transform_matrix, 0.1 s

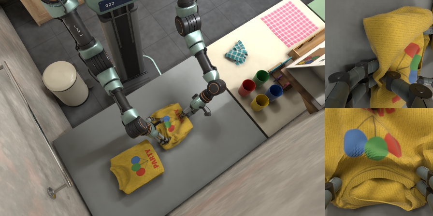R 538 -75 27, 1 44 -90, 100 7 5, 110, tips 0 -64 145, 12 63 147, -12 64 147. L 527 67 26, 5 -68 -73, 5 -73 69, 0, tips 0 8 147, 12 -6 148, -12 -6 149. Base. Camera 802 -203 1197, -29 16 -94, 45 89 1
right matrix: -0.084 0.996 0.012 0.538 0.896 0.071 0.438 -0.075 0.435 0.048 -0.899 0.027; gripper: 0.110; thumb: 0.000 -0.064 0.145; index: 0.012 0.063 0.147; middle: -0.012 0.064 0.147
left matrix: 0.997 0.054 0.047 0.527 0.072 -0.726 -0.684 0.067 -0.002 0.685 -0.728 0.026; gripper: 0.000; thumb: 0.000 0.008 0.147; index: 0.012 -0.006 0.148; middle: -0.012 -0.006 0.149
base: 0.000 0.000 0.000

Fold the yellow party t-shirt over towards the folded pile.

right matrix: -0.084 0.996 0.012 0.538 0.896 0.071 0.437 -0.075 0.435 0.047 -0.899 0.026; middle: -0.012 0.063 0.146
left matrix: 0.997 0.054 0.048 0.526 0.072 -0.726 -0.684 0.074 -0.002 0.685 -0.728 0.027; thumb: 0.000 -0.009 0.139; index: 0.012 0.007 0.142; middle: -0.012 0.010 0.142
